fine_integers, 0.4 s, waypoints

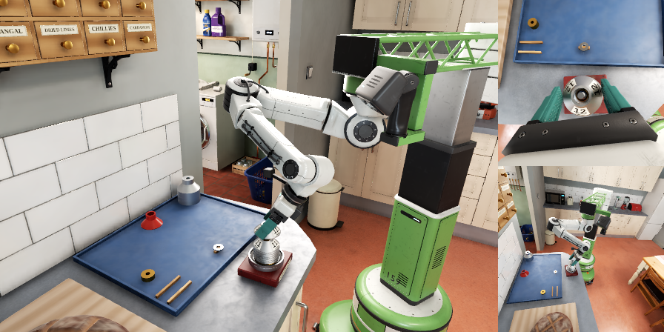R 661 -4 147, 37 -41 -84, -74 -67 0, 72. Base. Camera 1120 692 689, -46 -79 -40, -87 50 1
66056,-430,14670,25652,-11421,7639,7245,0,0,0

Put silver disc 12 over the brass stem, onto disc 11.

66074,-450,12463,25655,-11418,7633,6739,16,13,-3
